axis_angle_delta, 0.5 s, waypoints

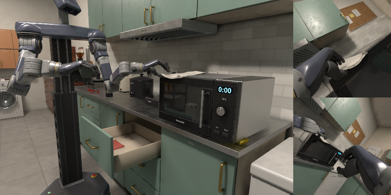R 628 -42 1190, 30 68 -67, 28 61 74, 23, tips 15 28 124, 21 66 125, 4 66 125, -13 66 122, -28 68 109. L 616 390 1203, 41 71 -57, -29 -49 -82, 24, tips 15 -27 125, 21 -66 125, 4 -66 125, -12 -67 122, -28 -68 110. Camera 1411 -347 1271, -78 59 -19, 60 80 0

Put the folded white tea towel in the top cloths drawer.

right position: 0.0 0.0 0.0; thumb: 0.0 0.0 0.0; index: 0.0 0.1 -0.1; middle: 0.0 0.0 0.0; ring: 0.0 -0.1 0.0; little: 0.0 0.0 0.1
left position: -0.1 -0.3 -0.5; gripper: 0.6; thumb: 0.0 -1.0 -0.1; index: 0.0 0.9 0.0; middle: 0.0 0.9 0.0; ring: 0.0 0.9 0.0; little: 0.0 1.1 0.0
